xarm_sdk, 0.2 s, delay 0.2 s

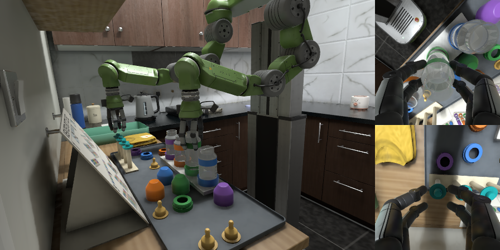R 624 -245 138, -1 0 -100, -7 100 0, 36, tips 18 -26 146, 18 26 146, -18 26 146, -18 -27 146. L 450 133 126, 0 0 -100, 72 70 0, 40, tips 19 28 147, 18 -27 146, -18 -28 146, -18 28 146. Base. Camera 804 759 354, -46 -86 -22, -87 48 -5
right.set_servo_cartesian([624.4, -245.3, 137.9, 180.0, -0.4, -175.8])
right.set_gripper_position(242)
right.move_thumb(18.1, -25.9, 146.5)
right.move_index(18.4, 25.9, 146.3)
right.move_middle(-18.4, 25.8, 146.4)
right.move_ring(-18.4, -27.5, 146.1)
left.set_servo_cartesian([450.5, 133.0, 126.0, 179.9, 0.1, 134.2])
left.set_gripper_position(267)
left.move_thumb(18.9, 28.2, 146.6)
left.move_index(18.4, -27.4, 146.1)
left.move_middle(-18.4, -27.9, 146.3)
left.move_ring(-18.4, 28.1, 146.5)
base.move(0.0, 0.0, 0.0)

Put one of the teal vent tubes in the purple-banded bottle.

right.set_servo_cartesian([624.6, -244.6, 138.0, 179.8, 0.0, -175.9])
right.set_gripper_position(244)
right.move_thumb(18.1, -26.3, 147.1)
right.move_index(18.4, 25.9, 147.0)
right.move_middle(-18.4, 25.9, 147.1)
right.move_ring(-18.4, -26.2, 146.8)
left.set_servo_cartesian([450.2, 133.5, 126.4, 180.0, 0.0, 134.2])
left.set_gripper_position(168)
left.move_thumb(18.7, 18.6, 144.2)
left.move_index(18.4, -14.3, 143.0)
left.move_middle(-18.4, -13.6, 142.5)
left.move_ring(-18.4, 14.8, 143.2)
base.move(0.2, 0.1, 0.0)
